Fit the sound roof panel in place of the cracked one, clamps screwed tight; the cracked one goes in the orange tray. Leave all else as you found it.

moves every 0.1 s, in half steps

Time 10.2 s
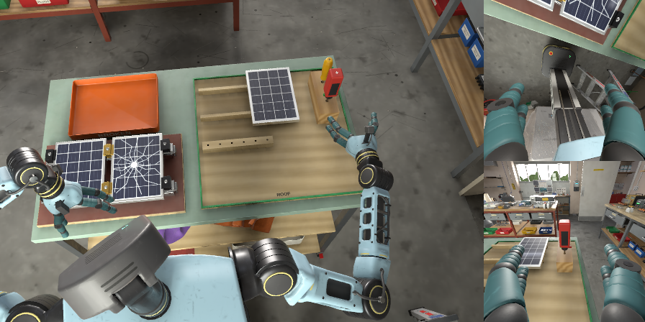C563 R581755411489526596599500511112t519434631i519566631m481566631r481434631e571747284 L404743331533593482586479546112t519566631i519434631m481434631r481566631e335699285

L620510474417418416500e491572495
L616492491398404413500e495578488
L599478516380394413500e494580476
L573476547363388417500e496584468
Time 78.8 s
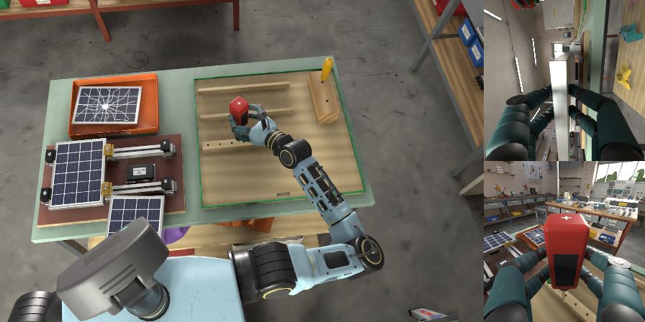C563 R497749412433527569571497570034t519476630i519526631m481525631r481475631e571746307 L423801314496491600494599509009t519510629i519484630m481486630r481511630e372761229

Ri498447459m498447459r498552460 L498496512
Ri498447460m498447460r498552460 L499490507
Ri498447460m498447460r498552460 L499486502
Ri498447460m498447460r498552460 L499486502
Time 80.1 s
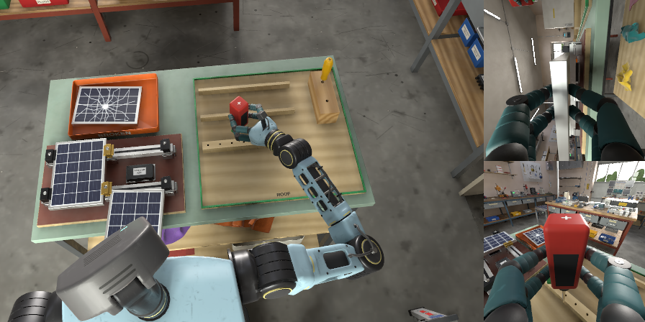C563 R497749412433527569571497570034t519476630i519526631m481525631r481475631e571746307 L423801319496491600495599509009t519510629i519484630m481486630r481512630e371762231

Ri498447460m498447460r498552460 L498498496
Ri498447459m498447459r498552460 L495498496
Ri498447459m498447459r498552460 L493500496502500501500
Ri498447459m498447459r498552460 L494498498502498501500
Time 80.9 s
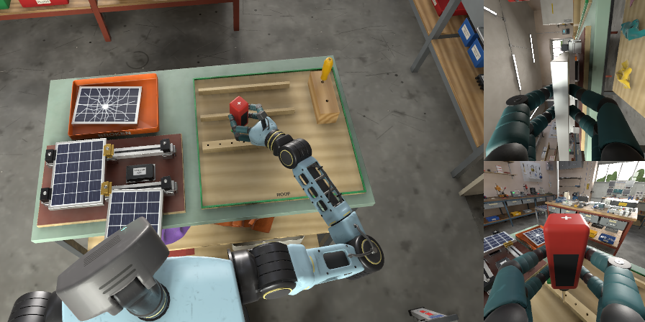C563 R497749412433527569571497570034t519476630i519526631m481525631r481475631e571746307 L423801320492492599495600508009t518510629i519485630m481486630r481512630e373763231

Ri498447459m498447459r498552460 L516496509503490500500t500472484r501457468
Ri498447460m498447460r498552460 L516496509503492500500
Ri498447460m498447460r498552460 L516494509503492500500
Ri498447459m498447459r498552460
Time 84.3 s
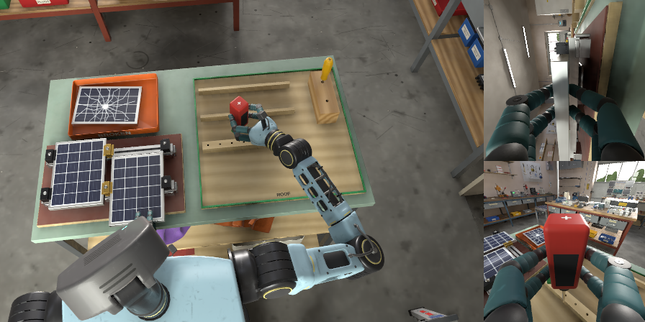C563 R497749412433527569571497570034t519476630i519526631m481525631r481475631e571746307 L424799351486496599495600503009t519510629i519485630m481486630r481512630e385773243

Ri498447459m498447459r498552460
Ri498447460m498447460r498552460
Ri498447460m498447460r498552460
Ri498447459m498447459r498552460
Ri498447459m498447459r498552460
Ri498447460m498447460r498552460 L498496499
Ri498447460m498447460r498552460 L499496502
Ri498447460m498447460r498552460
Ri498447459m498447459r498552460
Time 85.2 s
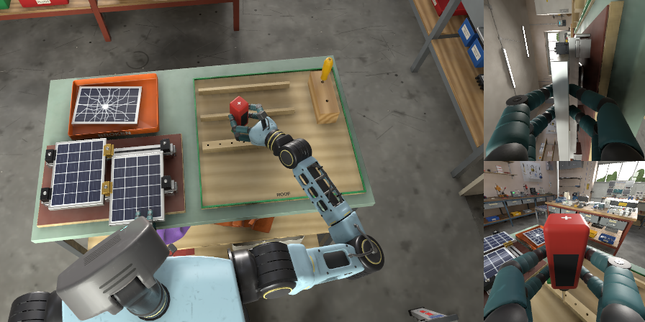C563 R497749412433527569571497570034t519476630i519526631m481525631r481475631e571746307 L424799352486496599495600503009t519510629i519485630m481486630r481512630e385773244

Ri498447459m498447459r498552460
Ri498447460m498447460r498552460
Ri498447460m498447460r498552460
Ri498447460m498447460r498552460
Ri498447460m498447460r498552460
Ri498447460m498447460r498552460 L500496497503498503500
Ri498447460m498447460r498552460 L498496499
Ri498447460m498447460r498552460
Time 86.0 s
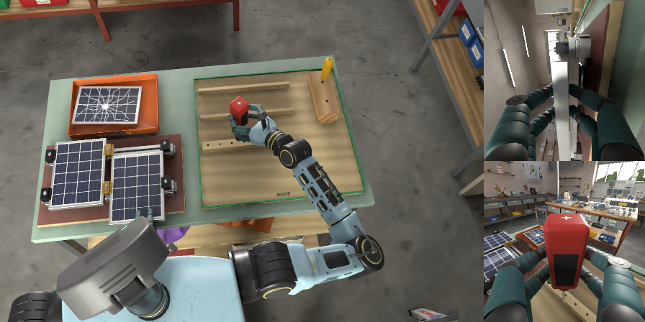C563 R497749412433527569571497570034t519476630i519526631m481525631r481475631e571746307 L424799352485496599495600503009t519510629i519485630m481486630r481512630e386773244

Ri498447460m498447460r498552460
Ri498447460m498447460r498552460
Ri498447460m498447460r498552460
Ri498447460m498447460r498552460
Ri498447460m498447460r498552460
Ri498447460m498447460r498552460 L500496500
Ri498447460m498447460r498552460 L499496504
Ri498447460m498447460r498552460 L498496506
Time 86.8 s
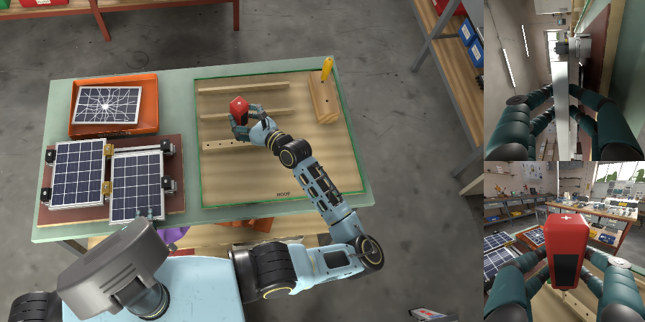C563 R497749412433527569571497570034t519476630i519526631m481525631r481475631e571746307 L424799352485496599495600503009t519510629i519485630m481486630r481512630e386773244

Ri498447460m498447460r498552460
Ri498447460m498447460r498552460
Ri498447460m498447460r498552460
Ri498447460m498447460r498552460
Ri498447460m498447460r498552460
Ri498447460m498447460r498552460 L498498499
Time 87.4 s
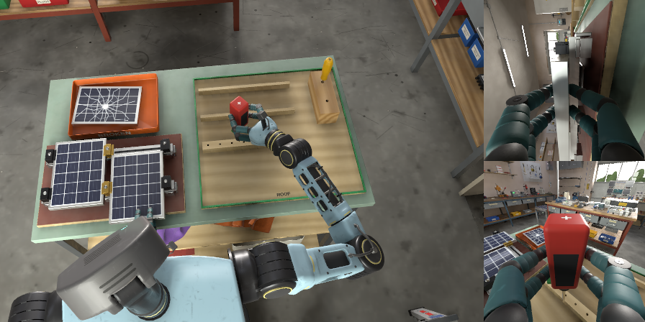C563 R497749412433527569571497570034t519476630i519526631m481525631r481475631e571746307 L424799353485496599495600503009t519510629i519485630m481486630r481512630e386773244

Ri498447460m498447460r498552460 L498500499507500501500
Ri498447460m498447460r498552460 L498502499
Ri498447460m498447460r498552460 L499500502509500502500
Ri498447460m498447460r498552460 L496500507
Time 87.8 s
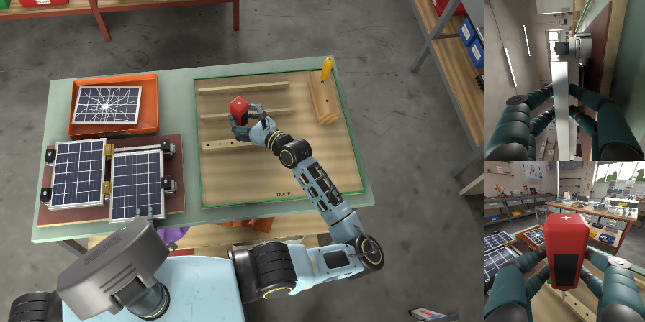C563 R497749412433527569571497570034t519476630i519526631m481525631r481475631e571746307 L424800354485494599495600505009t519510629i519485630m481486630r481512630e386774245

Ri498447460m498447460r498552460 L497496513504500501500
Ri498447460m498447460r498552460 L496494515
Ri498447460m498447460r498552460 L497494510502500501500
Ri498447460m498447460r498552460
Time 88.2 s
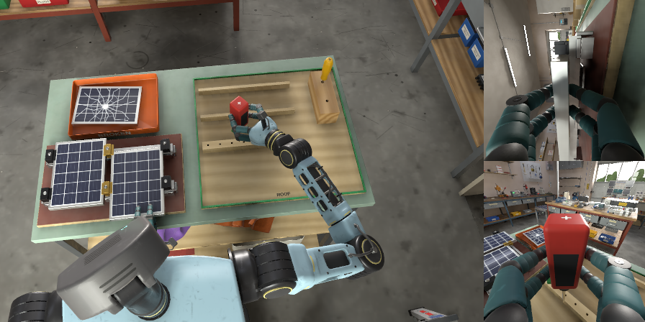C563 R497749412433527569571497570034t519476630i519526631m481525631r481475631e571746307 L423800356485495599495600505009t519510629i519485630m481486630r481512630e387774247

Ri498447460m498447460r498552460
Ri498447460m498447460r498552460
Ri498447460m498447460r498552460
Ri498447460m498447460r498552460
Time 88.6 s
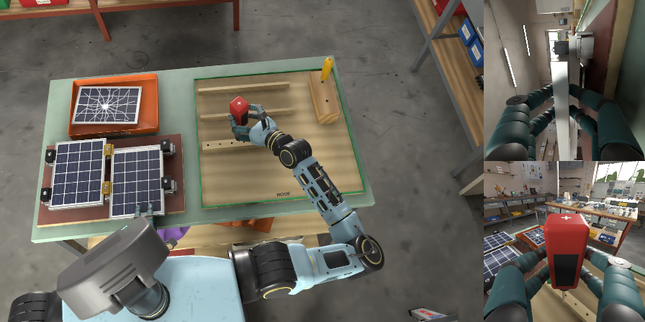C563 R497749412433527569571497570034t519476630i519526631m481525631r481475631e571746307 L423800356485495599495600505009t519510629i519485630m481486630r481512630e387774247

Ri498447460m498447460r498552460 L498496506501500498500
Ri498447460m498447460r498552460 L496496517494502495500
Ri498447460m498447460r498552460 L493494530488502493500
Ri498447460m498447460r498552460 L492494538485502493500e512504507
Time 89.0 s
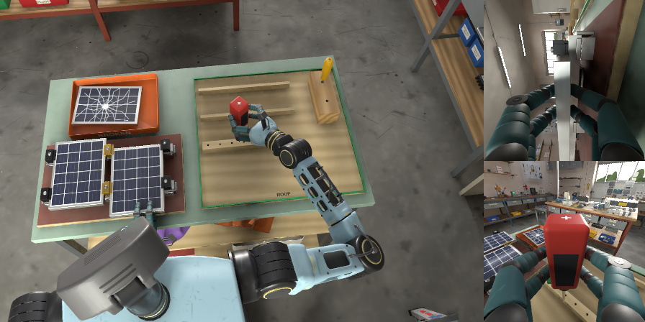C563 R497749412433527569571497570034t519476630i519526631m481525631r481475631e571746307 L423800359485499599498600501009t519511630i519486630m481487630r481512630e388775247

Ri498447460m498447460r498552460 L492494540485500493500e517506511
Ri498447460m498447460r498552460 L494494542487500494500t500470482i500546448m500546447r500456466e518508515
Ri498447460m498447460r498552460 L492494540488500495500e523508516
Ri498447460m498447460r498552460 L493494536490500497500i500545450m500545448e521506515
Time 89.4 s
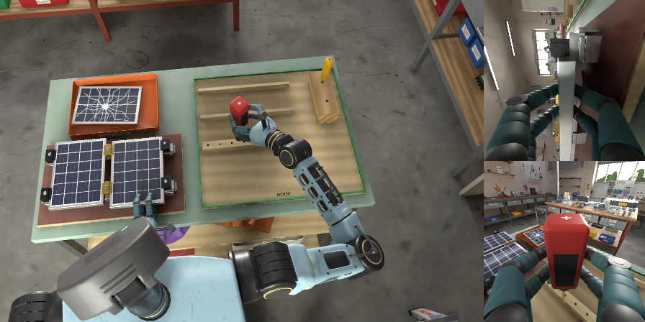C563 R497749412433527569571497570034t519476630i519526631m481525631r481475631e571746307 L422799367485510598501600490009t519513630i519487628m481488629r481513631e391776249

Ri498447460m498447460r498552460 L495496527493500499500e517504514
Ri498447460m498447460r498552460 L497496516t500468481i500544451m500545449r500455464e508502509
Ri498447460m498447460r498552460 Le502502504
Ri498447460m498447460r498552460
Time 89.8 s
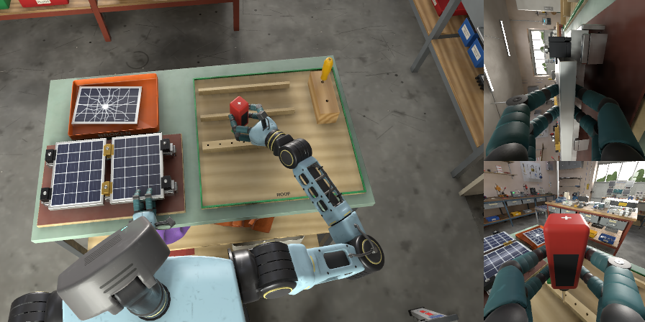C563 R497749412433527569571497570034t519476630i519526631m481525631r481475631e571746307 L422799370485513598501599487009t519513630i519488628m481488628r481514631e393776250

Ri498447460m498447460r498552460
Ri498447460m498447460r498552460 L500498497501500498500
Ri498447460m498447460r498552460
Ri498447460m498447460r498552460
R494496495i498447460m498447460r498552460 L497500497500500497500t500476488i500537470m500538469r500464478
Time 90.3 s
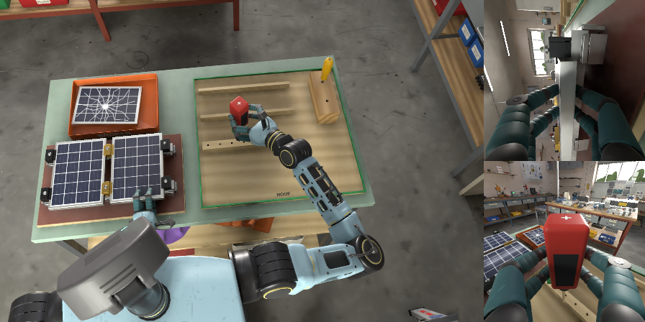C563 R497749412433527569571497570034t519476630i519526631m481525631r481475631e571746307 L422799370485513598501599487009t519513630i519488628m481488628r481513631e394776250

R479496488500494500500i498447460m498447460r498552460 Lt500493498i500513494m500513494r500488496
R457496480500490500500i498447460m498447460r498552460 Lt500501500i500499500m500499500r500501500
R426496469500482500500i498447460m498447460r498552460 Lt500503500i500497500m500497500r500503500
R400496460500476500500i498447460m498447460r498552460 L498498499t500506500i500495500m500495500r500506500
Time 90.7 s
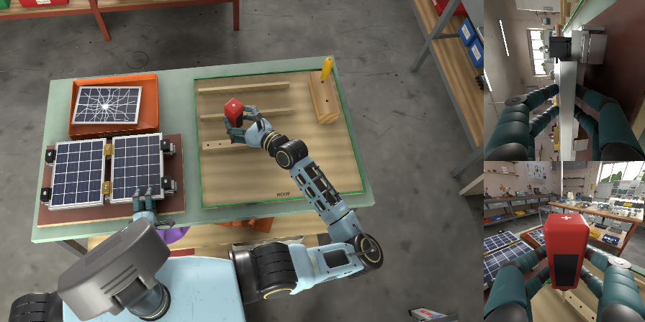C563 R492749409430527566568497573034t519476630i519526631m481525631r481475631e570746309 L422799370486514598502599486015t519516631i519485629m481485629r481516632e394776250

R385496453500472500500i498447460m498447460r498552460 Lt500512500i500488501m500488501r500513499
R378496450500470500500i498447460m498447460r498552460 L500498494t500510500i500487502m500487501r500510499
R375494447500468500500i498447460m498447460r498552460 L501498474500502500500t500506500i500493502m500493502
R375494447500468500500i498447460m498447460r498552460 L503496453500504500500t500501500m500498501r500502500
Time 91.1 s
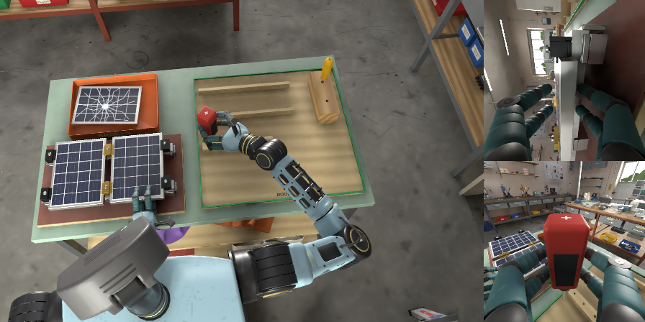C563 R472749402420527554555497583034t519476630i519526631m481525631r481475631e565750316 L422799370486514598502599486036t519526631i519474630m481474630r481526631e393776250

R373494446502468501500i498447460m498447460r498552460 L506492434500506500500
R373494446502468501500i498447460m498447460r498552460 L505478431500510500500
R373496446500468500500i498447460m498447460r498552460 L500446450500516500500e459476455
R373496449500468500500i498447460m498447460r498552460 L494412476503520500500e452478467
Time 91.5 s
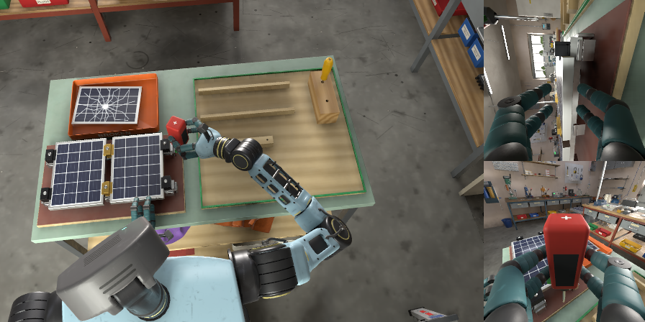C563 R451748394412526539540497592034t519476630i519526631m481525631r481475631e554756323 L423796359491514599501599486036t519526631i519474631m481474631r481527631e389773241

R373496449500468500500i498447460m498447460r498552460 L480386502506524500500
R375496450500468500500i498447460m498447460r498552460 L467380514511524499500
R379496451500470500500i498447460m498447460r498552460 L452384520518522500500
R390494454500472500500i498447460m498447460r498552460 L445398522521516500500
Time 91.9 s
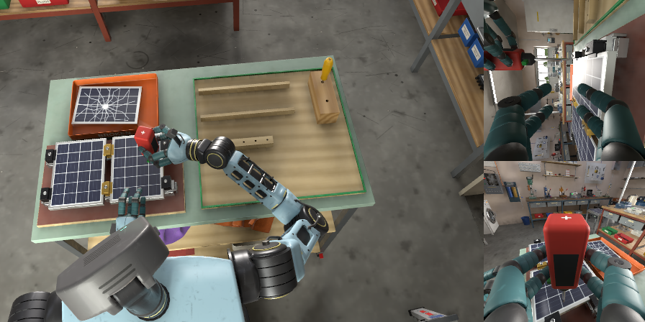C563 R433748387407526525525497597034t519476630i519526631m481525631r481475631e541760332 L419780360503512599500599488036t519526631i519474631m481474631r481527631e377769240

R410494461500478500500i498447460m498447460r498552460 L448420519521512500500
R436494470502484501500i498447460m498447460r498552460 L460444513517508499500
R466496482i498447460m498447460r498552460 L479468506
Ri498447460m498447460r498552460
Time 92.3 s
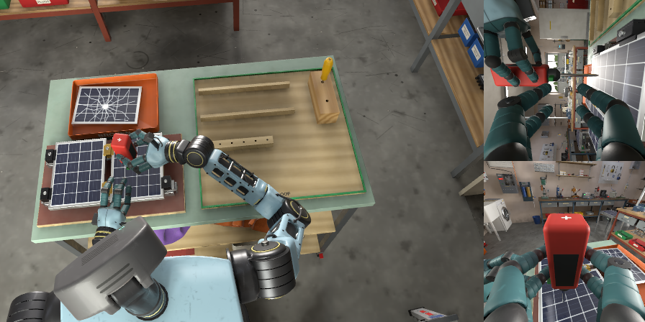C563 R418748381404526513513497599034t519476630i519526631m481525631r481475631e531760335 L411767364510501599500600499036t519526631i519474631m481474631r481527631e369766242

R500498494500498500500i499447460m498447460r499552460 L500494500
Ri499447460m499447460r499552460
Ri499447460m499447460r499552460
Ri499447460m499447460r499552460
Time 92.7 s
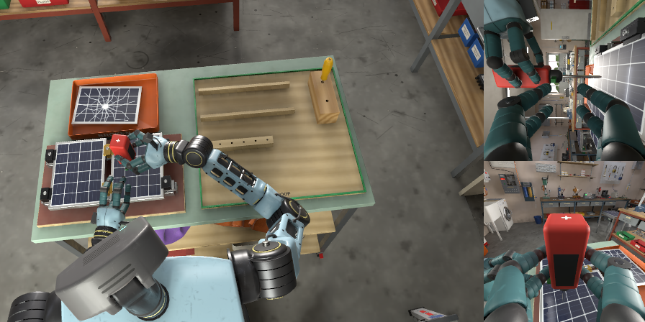C563 R418748381404526512512497599034t519476630i519526631m481525631r481475631e531760336 L411766364510500599500600500036t519526631i519474631m481474631r481527631e369766242

Ri499447460m499447460r499552460
Ri499447460m499447460r499552460
Ri499447460m499447460r499552460
Ri499447460m499447460r499552460
Ri499447460m499447460r499552460 L501500498
Ri499447460m499447460r499552460
Ri499447460m499447460r499552460
Ri499447460m499447460r499552460
Ri499447460m499447460r499552460
Ri499447460m499447460r499552460 L504500508
Ri499447460m499447460r499552460 L503504524
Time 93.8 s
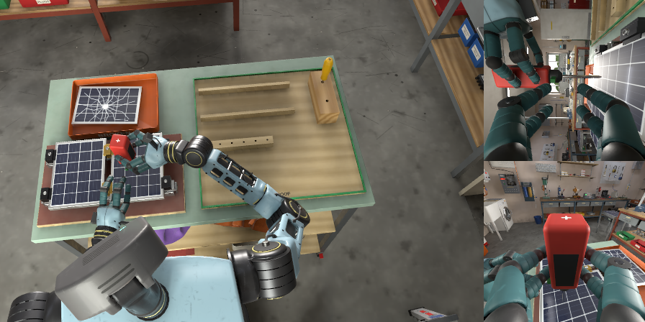C563 R418748381404527512512497599034t519476630i519526631m481525631r481475631e531760336 L411766365510500600500600500036t519526631i519474631m481474631r481527631e369767242

Ri499447460m499447460r499552460 L504506535
Ri499447460m499447460r499552460 L503506537
Ri499447460m499447460r499552460 L504504532e506514534
Ri499447460m499447460r499552460 L504502527e506512531
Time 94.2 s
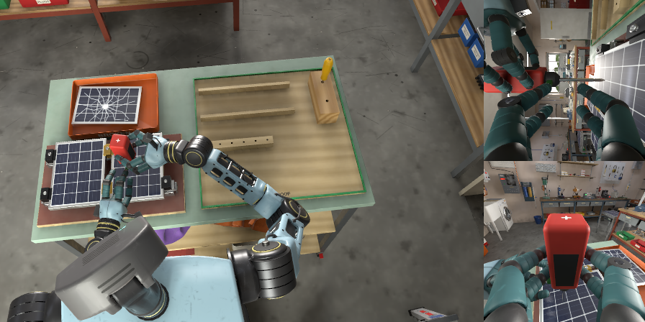C563 R418748381404527512512497599034t519476630i519526631m481526631r481475631e531760336 L411767371510500600500600500036t519526631i519474631m481474631r481527631e369769248

R501496496i499447460m499447460r499552460 L503500518e503508524
Ri499447460m499447460r499552460 L502498510e500504516
Ri499447460m499447460r499552460 L501498490e498498496
Ri499447460m499447460r499552460 L497500469e499490473
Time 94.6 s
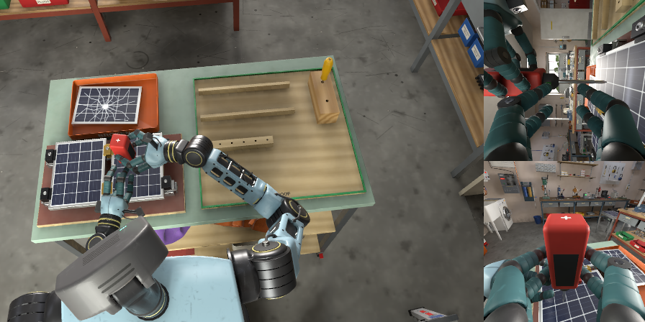C563 R418748381404526512512497599034t519476630i519526631m481526631r481475631e531760336 L412767373510500599500600500036t519526631i519474631m481474631r481527631e370770250

Ri499447460m499447460r499552460 L495502438499500502500e499478439
Ri499447460m499447460r499552460 L489502407e502462405
R512498495500504500500i499447460m499447460r499552460 L479516391496506502500e495444388
R528498492500512500500i499447460m499447460r499552460 L465536389490512502500e486426386
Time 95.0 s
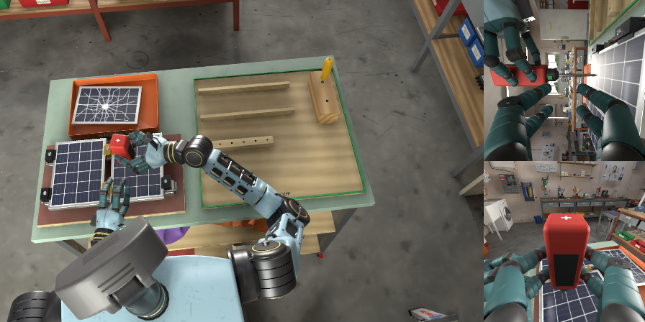C563 R418748381404526512512497599034t519476630i519526631m481525631r481475631e531760336 L410768363510500599500600500036t519526631i519474631m481474631r481527631e369765237

R552498491500522500500i499447460m499447460r499552460 L454554399485518503500e475416403
R570498491500530500500i499447460m499447460r499552460 L451564409482520503500e439402439
R583500489500534500500i499447460m499447460r499552460 L457560424482518503500
R586500488500536500500t499537480i499447460m499447460r499552460 L468548442487514503500
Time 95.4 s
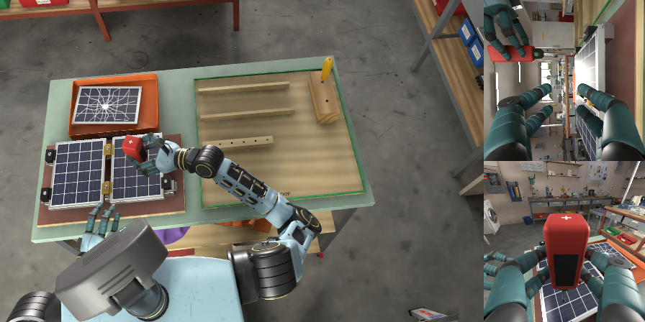C563 R428748380407527526526497596034t519476630i519526631m481525631r481475631e540762329 L402778345521510597498599490036t519526631i519474631m481474631r481527631e361749225

R573506488500530500500i499447460m499447460r499552460 L478530464492510501500
R555512491500522500500i499447460m499447460r499552460 L488516480
R534518494500514500500i499447460m499447460r499552460
R518522497i499447460m499447460r499552460
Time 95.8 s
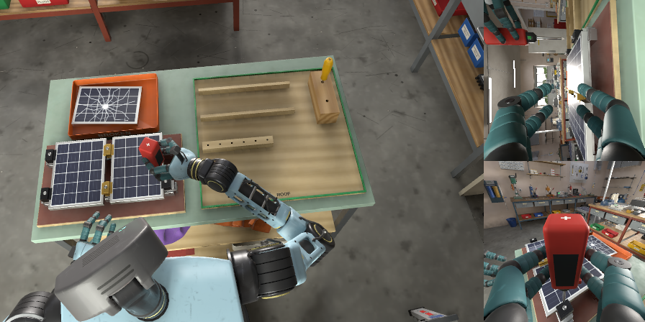C563 R438750378412527539540497592034t518476630i519526631m481526631r481475631e547763320 L399782341525514596497599487036t519526631i519474631m481474631r481527631e352741227

R507520498i499447460m499447460r499552460
Ri499447460m499447460r499552460
Ri499447460m499447460r499552460
Ri499447460m499447460r499552460 L503498497
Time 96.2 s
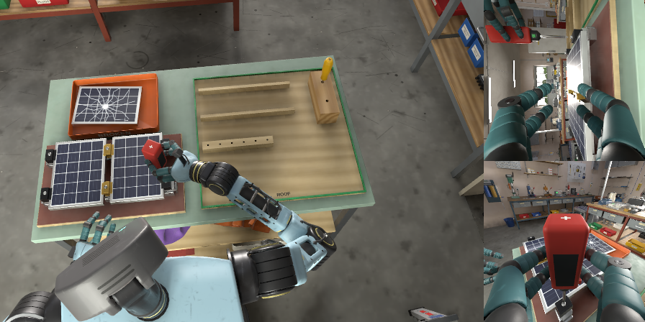C563 R439753379413527541541497591034t518476630i519526631m481526631r481475631e548764318 L399782341525514596497599486036t519526631i519474631m481474631r481527631e352742227

R503498497i499447460m499447460r499552460
Ri499447460m499447460r499552460
Ri499447460m499447460r499552460
Ri499447460m499447460r499552460
Ri499447460m499447460r499552460
Ri499447460m499447460r499552460
R503496497t501537480i499447460m499447460r499552460
Ri499447460m499447460r499552460
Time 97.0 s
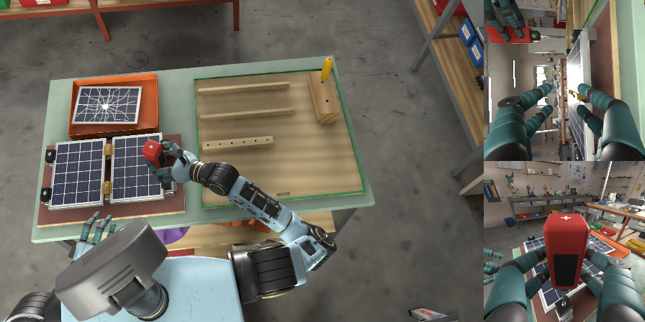C563 R439752379413527541541497591034t519476630i519526631m481525631r481475631e548764318 L399782341525514596497599486036t519526631i519474631m481474631r481527631e352742227

Ri498447460m498447460r498552460
Rt499537480i499447460m498447460r499552460
Ri499447460m499447460r499552460
Ri499447460m499447460r499552460
Ri499447460m499447460r499552460
R503500497i499447460m499447460r499552460
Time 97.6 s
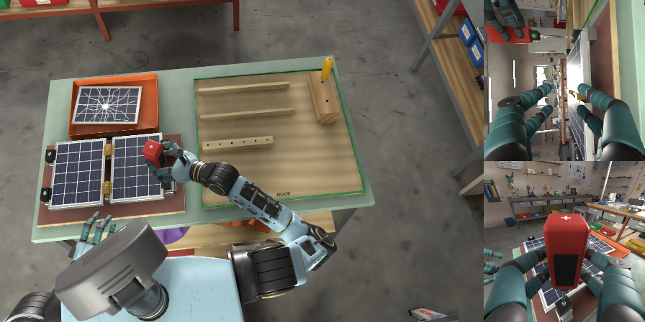C563 R439752379413527541541497591034t519476630i519526631m481526631r481475631e548764318 L399782341525514596497599486036t519526631i519474631m481474631r481527631e352742227

R503506500i499447460m499447460r499552460
R503514500i499447460m499447460r499552460
R503520500i499447460m499447460r499552460
R501522498i499447460m499447460r499552460
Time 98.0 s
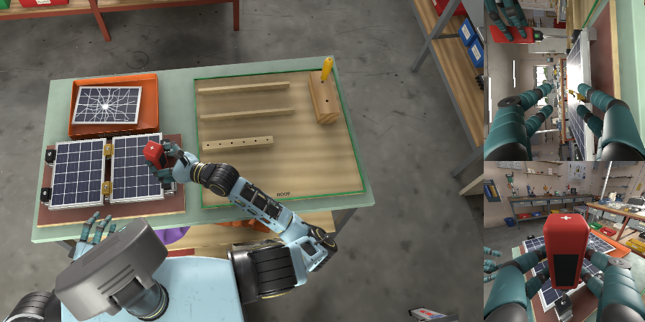C563 R439754379413527540541497591034t519476630i519526631m481526631r481475631e548764317 L399782341525514596497599486036t519526631i519474631m481474631r481527631e352742227

R501522498i499447460m498447460r499552460
R501520498i498447460m498447460r498552460
Ri498447460m498447460r498552460
R502520501i498447460m498447460r498552460
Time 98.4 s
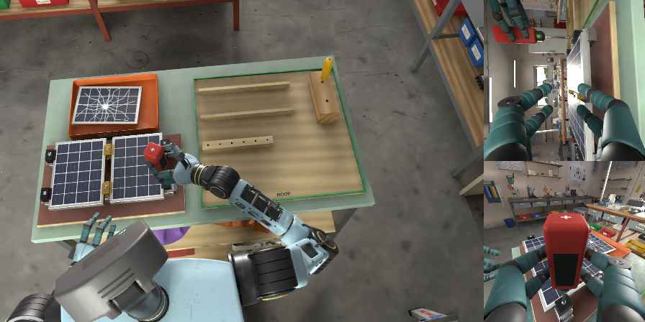C563 R439755378412525541541497591034t519476630i519526631m481526631r481475631e549764316 L399781340525514596497599487036t519526631i519474631m481474631r481527631e352742227

hold
hold
hold
hold
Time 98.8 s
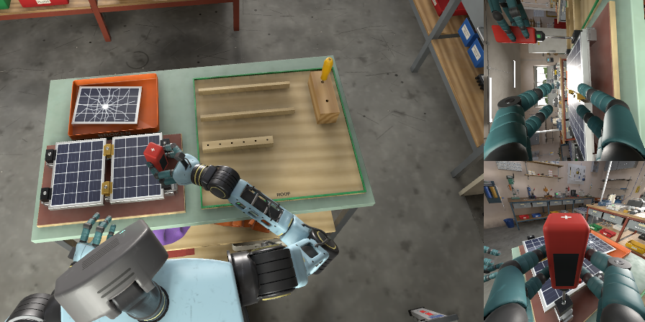C563 R439756378412525541541497591034t519476630i519526631m481526631r481475631e549764316 L399782340525514596497599487036t519526631i519474631m481474631r481527631e352742227

R500518503
hold
hold
hold
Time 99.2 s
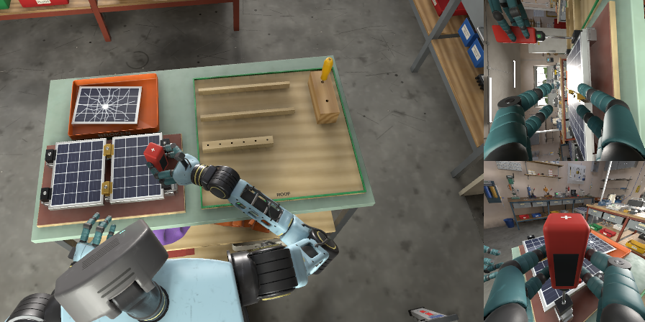C563 R439756378412525541541497591034t519476630i519526631m481526631r481475631e549764316 L399782340525514596497599487036t519526631i519474631m481474631r481527631e352742227

hold
hold
hold
hold
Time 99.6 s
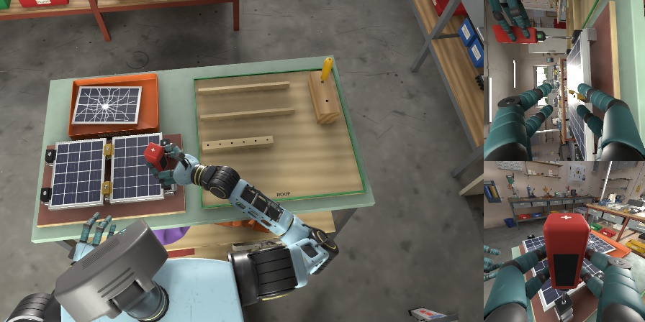C563 R439756378412525541541497591034t519476630i519526631m481526631r481475631e549764316 L399782340525514596497599487036t519526631i519474631m481474631r481527631e352742227

hold
hold
hold
hold
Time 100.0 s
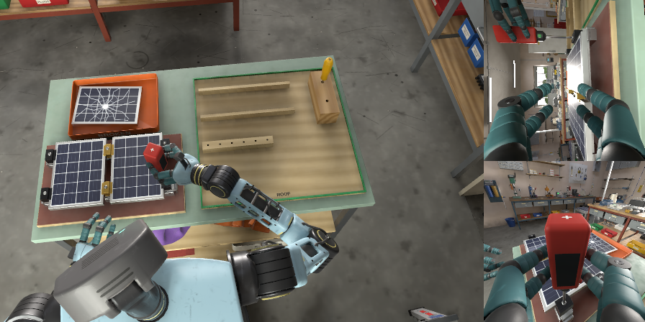C563 R439756378412526540540496592034t519476629i519527631m481526631r481476630e549764317 L399782340525514596497599487036t519526631i519474631m481474631r481527631e352742227

R503512503t500536480i500446459m500446459r500551462
R503504503498500499500
R503494503498496499500
R500474503498494499500
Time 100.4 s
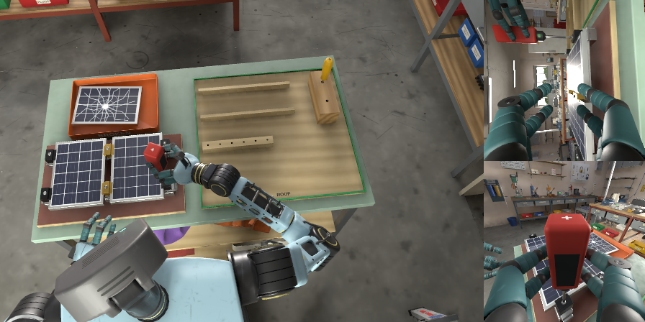C563 R439756378411526537538497592034t519476629i519527631m481526631r481476630e550763318 L399782341525514596497599487036t519526631i519474631m481474631r481527631e352742227

R489458501500494500500
R457452495
R421468486500498500500
R390480481
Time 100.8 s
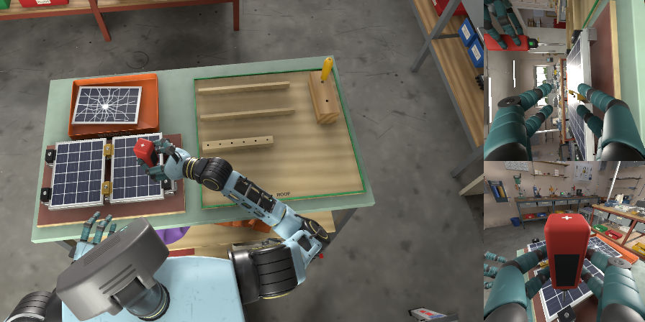C563 R433750378410526536536497593034t519476629i519527631m481526631r481476630e544764323 L400782341525514596497599486036t519526631i519474631m481474631r481527631e353742227

R373488480
R368492480499498502500
R369492479
R375492478
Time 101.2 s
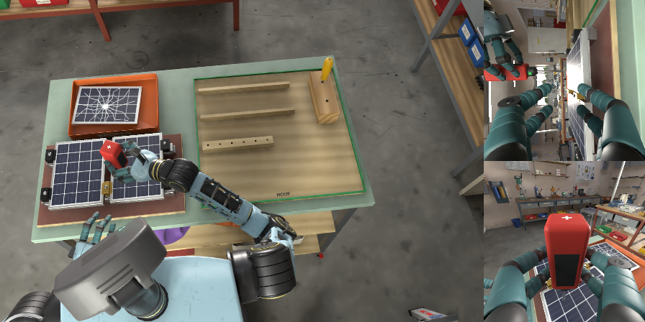C563 R409749376410527535535498594034t519476629i519527631m481526631r481476630e523769326 L399782341525514596497599486036t519526631i519474631m481474631r481527631e353742227

R382492479e392498511
R405498483502500501500
R431506486
R462516492
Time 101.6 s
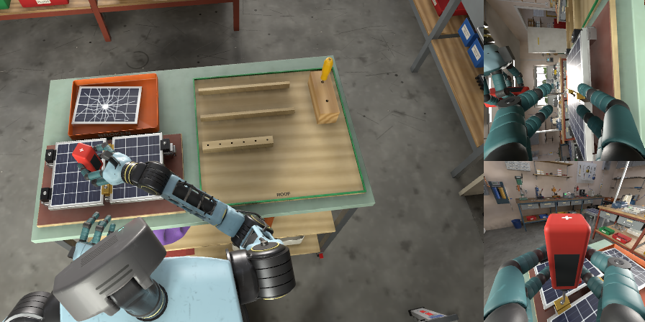C563 R393749374410526535535498594034t519476629i519527631m481526631r481476630e507768328 L399782341525514596497599486036t519526631i519474631m481474631r481527631e353742227

R484522494
R498518496
R503510497
hold
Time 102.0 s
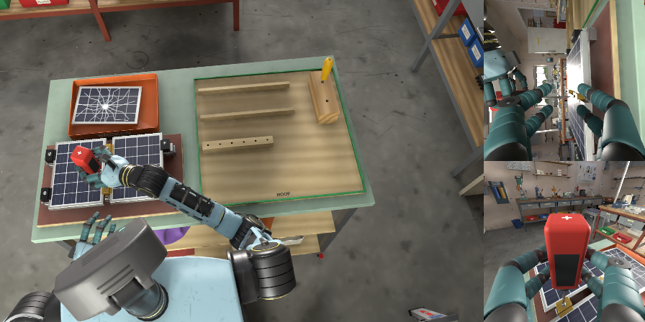C563 R392752373410526535535498594034t519476629i519527631m481526631r481476630e506769326 L399782341525514596497599486036t519526631i519474631m481474631r481527631e353742227

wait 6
R504498498
hold
hold
R507504498
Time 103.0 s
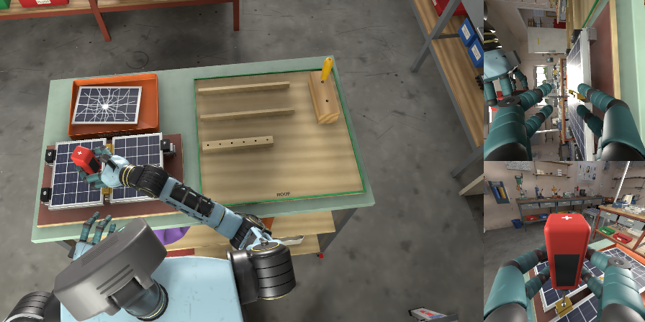C563 R392753373410526535535498594034t519476629i519527631m481526631r481476630e506769326 L399782341525514596497599486036t519526631i519474631m481474631r481527631e353742227

R507512498
R507518498
R504520498
R503520497
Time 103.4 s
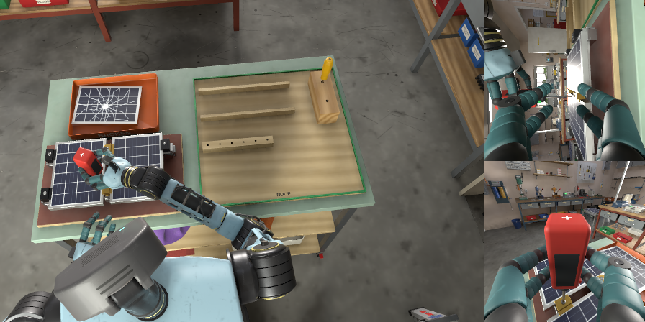C563 R392755373410526535535498594034t519476629i519527631m481526631r481476630e507769326 L399782341525514596497599486036t519526631i519474631m481474631r481527631e353742227

R503520497
R504520498
hold
hold
